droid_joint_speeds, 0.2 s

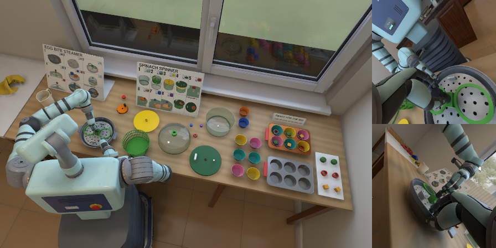R joints 21 23 -63 123 -4 -77 75, 356 32 38, 37 19 -91, 81 41 42, 3, tips 13 32 104, 19 47 105, 4 48 104. L joints 72 35 -63 77 149 -118 -63, 445 80 101, -2 -3 -100, 92 39 -3, 20, tips 14 -22 104, 17 -55 104, 3 -55 105. Torso joints 228. Base. Camera -298 -378 1354, 51 -6 -86, -6 -100 3

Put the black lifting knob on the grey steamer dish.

[0.00, 0.00, 0.00, 0.00, -0.01, 0.00, 0.00, 1.00, 0.007, 0.004, -0.003, 0.000, 0.000, 0.000, 0.000, 0.006, 0.001, 0.35, -0.34, -0.37, -0.37, 0.54, -1.04, -0.57, 0.93, -0.005, 0.036, 0.009, 0.001, -0.023, 0.004, 0.000, -0.015, 0.002, 0.000, 0.000, 0.000, 0.00]
